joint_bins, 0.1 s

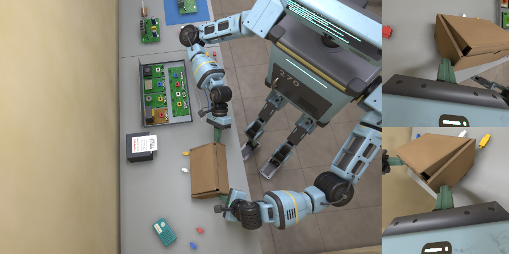R joints 60 53 -75 129 27 -52 -88, 422 -118 110, 55 47 -69, 2 -84 -55, 0. L joints 72 16 -50 62 -102 81 -27, 583 71 108, -3 -55 -84, -84 -45 32, 0. Torso joints 485. Base. Camera 770 141 1222, -26 -32 -91, -72 69 -4

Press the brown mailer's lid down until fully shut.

129 129 129 127 134 131 128 0 132 124 127 121 128 132 128 0 128 128 128 128
